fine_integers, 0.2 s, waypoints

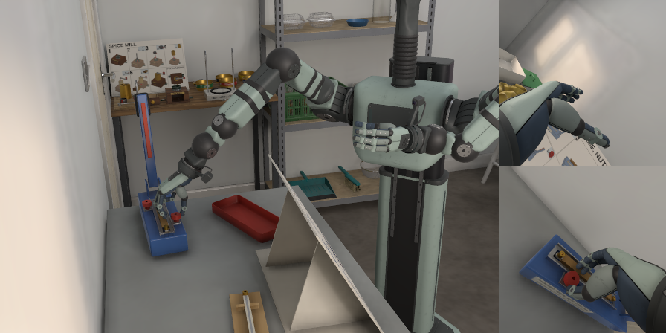R 594 -422 85, 1 0 -100, 65 -76 1, 33, tips 12 16 105, 20 62 106, 5 61 105, -9 34 56. L 485 49 356, 37 -91 17, -92 -39 -10, 81, tips 13 10 103, 18 -89 104, 3 -89 105, -11 -90 102. Base. Camera 1606 510 755, -77 -52 -37, -54 84 -4
59385,-42220,8544,29454,10808,81,3293,1233,1592,10476,2006,6170,10563,531,6119,10513,-877,3364,5589,48519,4937,35597,13039,-9790,16649,8060,1260,1027,10332,1775,-8899,10427,332,-8948,10526,-1056,-9013,10209,0,0,0

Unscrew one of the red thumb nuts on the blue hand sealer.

59450,-42130,8681,31143,3223,27,3192,1302,1685,10470,2014,6149,10573,528,6199,10527,-880,3378,5534,48528,4944,35592,13045,-9799,16644,8060,1260,1026,10333,1776,-8897,10428,332,-8946,10526,-1057,-9014,10208,-8,4,0
